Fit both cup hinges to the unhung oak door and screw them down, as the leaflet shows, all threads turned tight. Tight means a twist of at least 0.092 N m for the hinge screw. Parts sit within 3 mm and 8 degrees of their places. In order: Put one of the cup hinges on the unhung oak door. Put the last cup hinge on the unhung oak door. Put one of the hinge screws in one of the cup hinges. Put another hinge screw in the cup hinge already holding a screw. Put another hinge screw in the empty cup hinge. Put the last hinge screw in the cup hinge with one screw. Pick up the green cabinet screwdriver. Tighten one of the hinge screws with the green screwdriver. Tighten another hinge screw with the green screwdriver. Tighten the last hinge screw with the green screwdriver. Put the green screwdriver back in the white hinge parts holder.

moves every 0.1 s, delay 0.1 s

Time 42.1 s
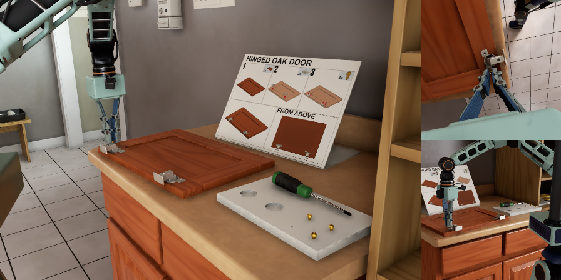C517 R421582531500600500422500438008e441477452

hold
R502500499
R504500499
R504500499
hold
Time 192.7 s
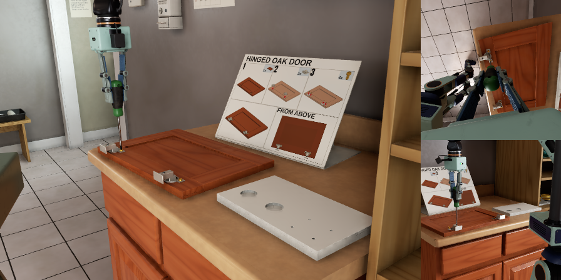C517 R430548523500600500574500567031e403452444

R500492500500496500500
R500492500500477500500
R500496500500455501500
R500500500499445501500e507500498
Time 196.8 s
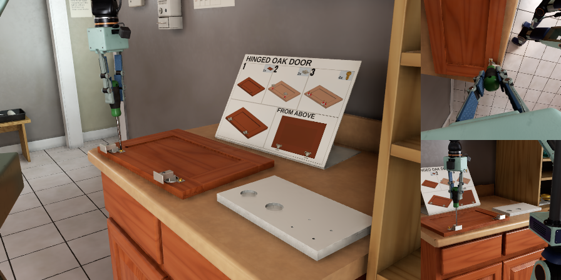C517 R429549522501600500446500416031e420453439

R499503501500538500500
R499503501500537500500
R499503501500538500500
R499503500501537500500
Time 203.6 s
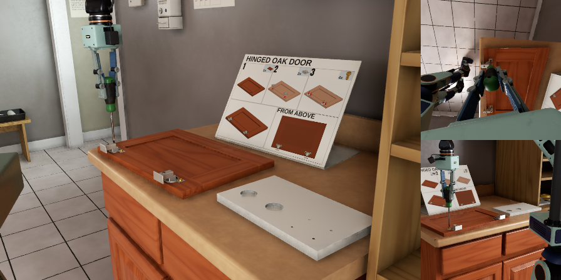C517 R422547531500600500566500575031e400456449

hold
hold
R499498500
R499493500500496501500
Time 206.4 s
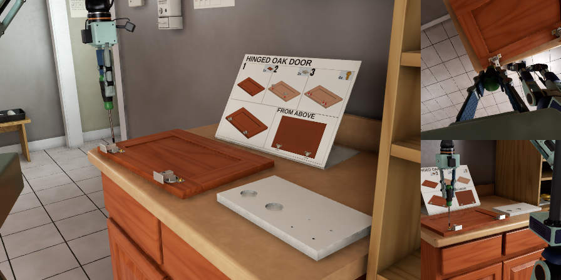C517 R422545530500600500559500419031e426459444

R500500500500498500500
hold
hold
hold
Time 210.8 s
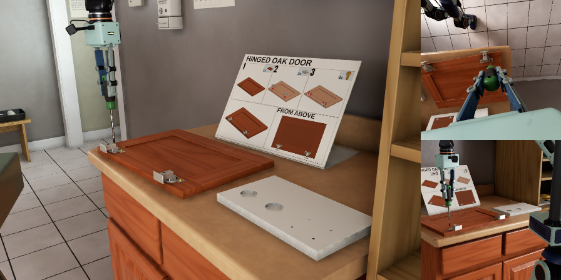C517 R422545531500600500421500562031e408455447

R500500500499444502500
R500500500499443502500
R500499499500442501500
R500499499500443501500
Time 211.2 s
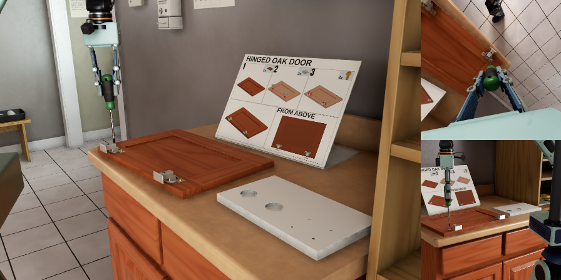C517 R422545531500600499402500481031e413456446

R500500500499443501500
R500500501499443501500
R499500500499443502500e508502498
R500500499499443502500
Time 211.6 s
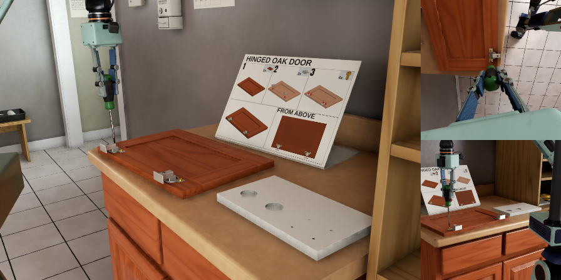C517 R422545531500600500450500413031e418456445

R500500500500443501500
R500500500500442501500
R500500499499443501500
R500500499499447501500
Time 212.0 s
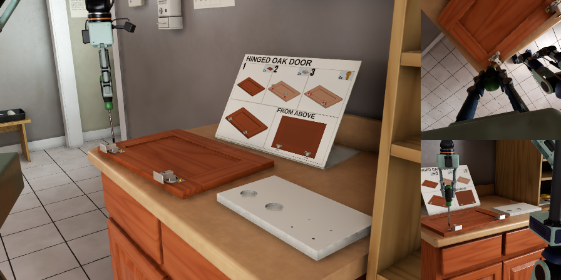C517 R422545530500600500532500405031e422458444

R500500500500466501500
R500500500
hold
R500500500500500500500
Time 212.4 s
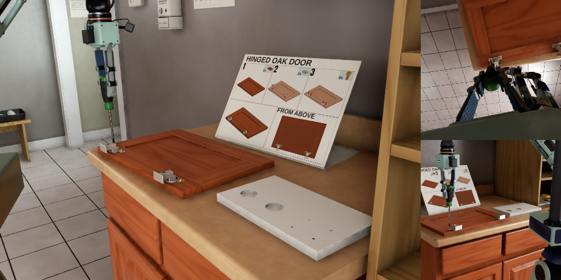C517 R422545530500600500567500426031e426459444

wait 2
R500504501
R500509501500504500500
R499507501500523499500
R499502500500545499500
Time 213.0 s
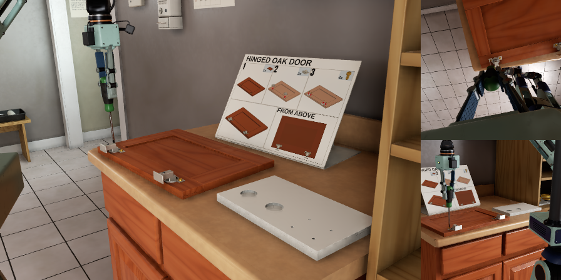C517 R422547531500600500565500424031e426459445

R499503500501556499500
R499503500501557499500
R498503500501557499500
R498502501500557499500
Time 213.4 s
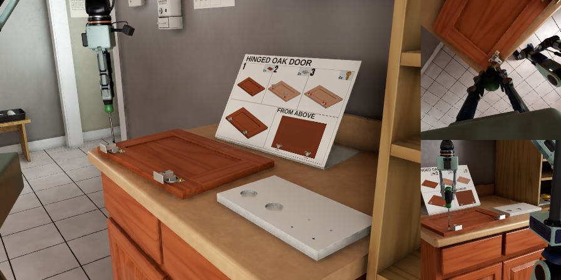C517 R422547531500600500497500400031e421457445

R498502501500557499500
R499502500501558500500
R499502500501559500500
R499502501501557500500
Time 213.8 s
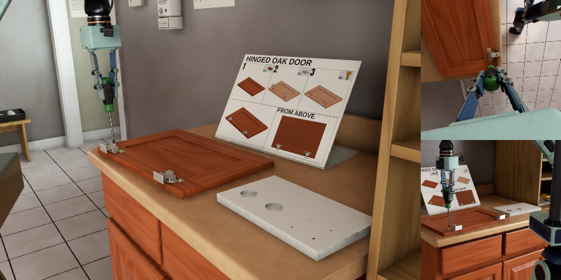C517 R422547531501600500422500437031e415456446

R499502501500558499500
R499502501500558499500
R499502501501557500500
R499502501501554500500
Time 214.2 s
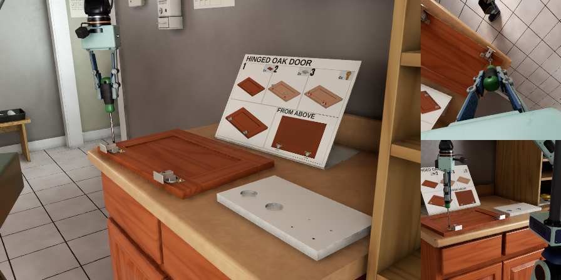C517 R422548531501600500402501518031e410456447

R499502501501541500500
R499502501500527500500
R499502501501521501500
R499502501501519501500
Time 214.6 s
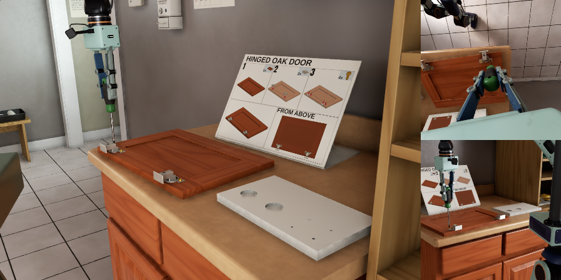C517 R422548532501600499430501572031e407456448

R499502501501519501500
R499502501501522500500
R500502501501535500500
R500502501501549500500
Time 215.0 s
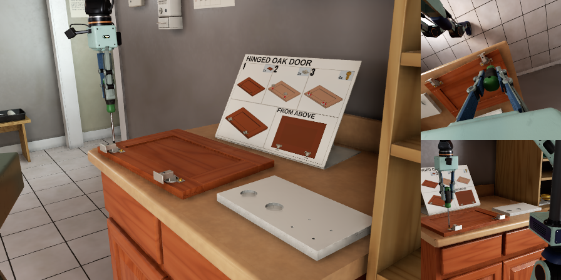C517 R422548532501600499455501589031e405456449

R500502500501556500500
R500502500502558499500
R500502500501558499500
R500502500501554499500
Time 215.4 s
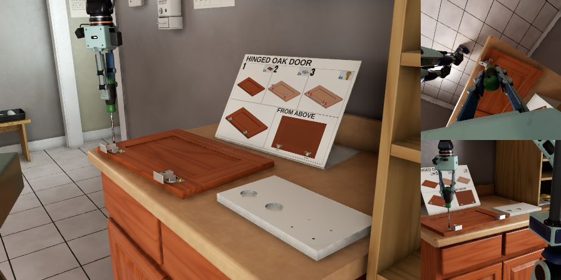C517 R422548532500600500531500595031e402456450

R500502500501533499500
hold
R500502500500502500500
hold
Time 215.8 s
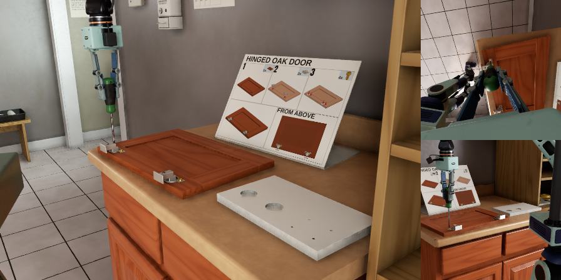C517 R422548532500600500574500568031e399456450

hold
R500497500
R500492500500496500500
R500492500500476501500
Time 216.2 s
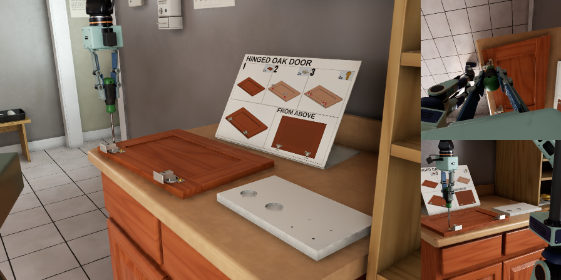C517 R422548532500600500574500567031e399456450

R500497500499455501500e506499498
R501500500499445501500
R500500500499443502500
R500499499500443502500
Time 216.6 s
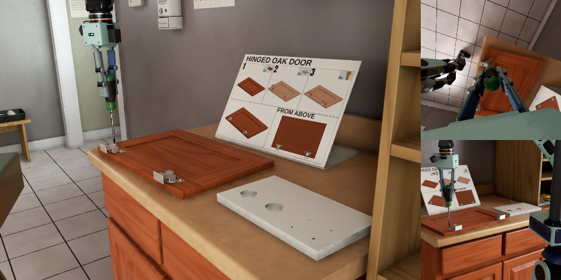C517 R422546532500600500527500596031e401456449

R500499499500443501500
R500500499499444501500
R500500500499442501500
R500501500499442502500
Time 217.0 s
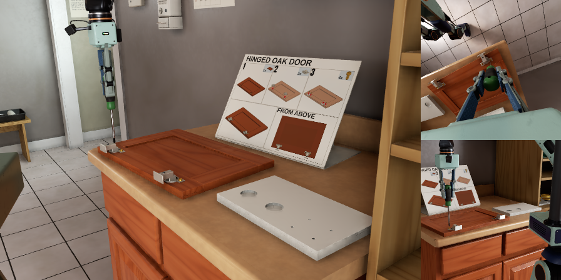C517 R422545531500600500446500584031e406455448

R500500499499443501500
R500500499500443501500
R500500500500444501500
R500500500499443501500
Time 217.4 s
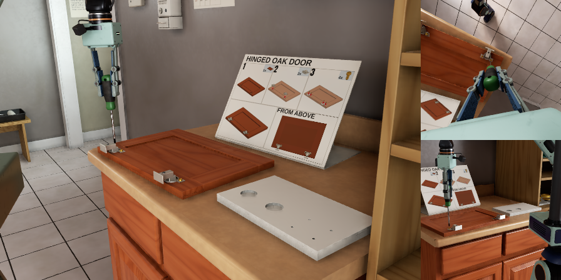C517 R422546531500600500401500513031e411455446

R500500500499443501500
R500499500499443501500
R500499499499443501500
R500500500499443501500e509502498
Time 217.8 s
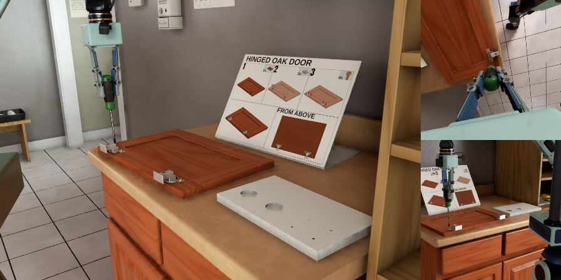C517 R422546531500600500425500433031e416456446

R500501500499443502500
R500500500499444502500
R500499499500443501500
R500500499500443501500
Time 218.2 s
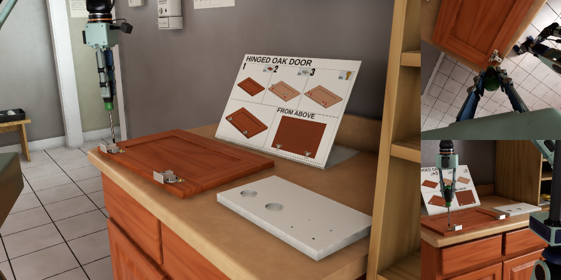C517 R422546531500600499501499400031e421458445

R500500499499447501500
R500500500499467501500
R500500501500487500500
hold
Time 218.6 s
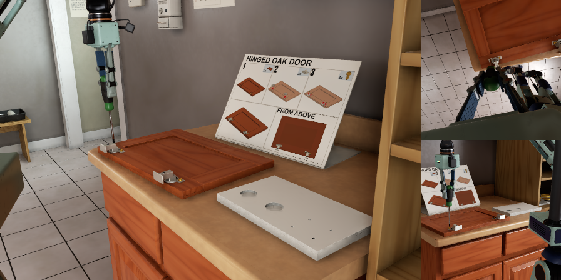C517 R422546531500600499566500425031e425459444

hold
hold
R500505500
R500509500500504500500
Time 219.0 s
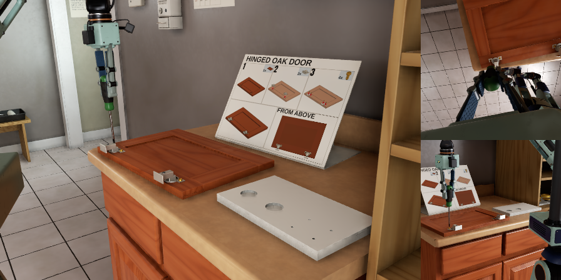C517 R422546531500600500567500426031e425459444

R499507500501524500500
R499503499501545499500
R498503500501555499500
R498503500500558499500
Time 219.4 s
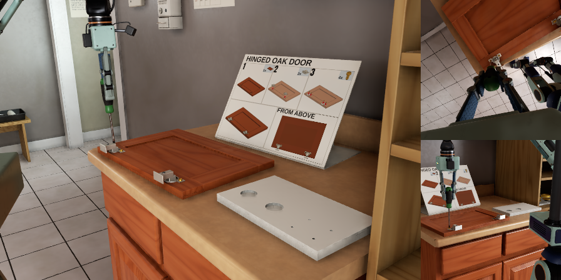C517 R422548530500600500528500404031e424458445

R498503501501557500500
R498503500501558500500
R498503500501557499500
R498503501500558499500
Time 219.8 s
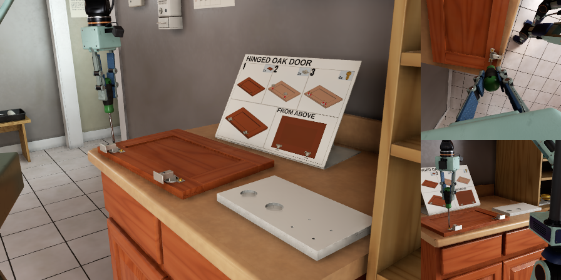C517 R422548531500600500447500415031e418457445

R498503501500558499500
R499503501501559500500
R499503501501558500500
R499503501501557500500
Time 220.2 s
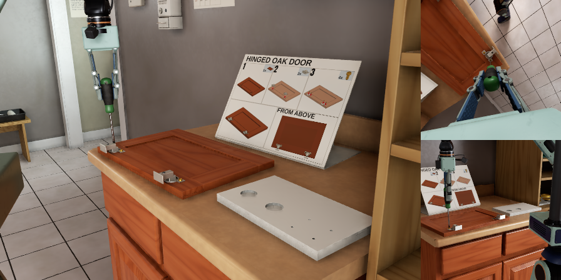C517 R422548531501600500401501486031e413456447

R498503501500557500500
R498503501501557500500
R499503501501558500500
R499503501501558500500
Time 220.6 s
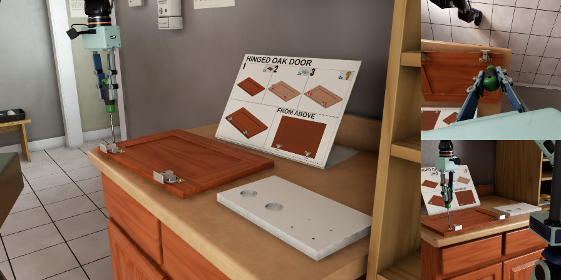C517 R422548531501600500424501565031e408456448

R500502502501558500500e486501504
R500502501501558500500
R500502501501557499500
R500502500501558499500
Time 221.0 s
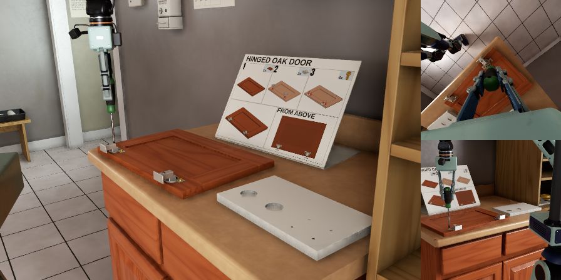C517 R422548532500600499499501600031e403456450

R500502500501558499500
R500502500501555499500
R499502500501534499500
R499502500500513500500
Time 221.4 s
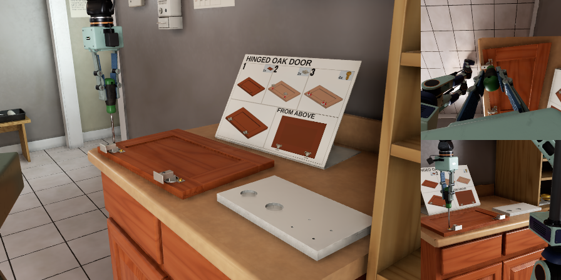C517 R423548532500600500570500571031e398457451

hold
hold
R499497500
R499493500500496500500
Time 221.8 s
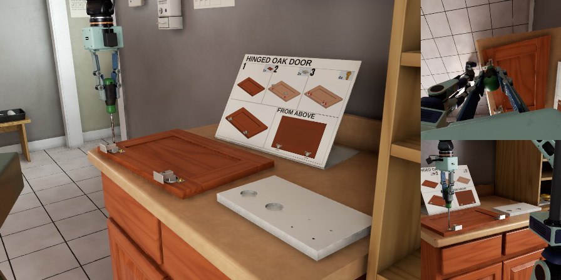C517 R423548532500600499574500567031e398457451

R499492500500476501500
R501496499500455501500
R501499499500445501500
R500500499499444501500
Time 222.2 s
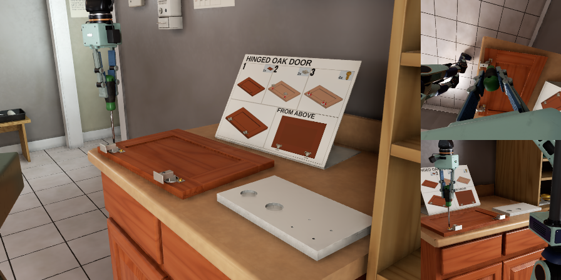C517 R423546532500600500537500593031e400456449

R500500500499443501500
R500500500499443502500
R500500499499443502500
R500500499500443502500
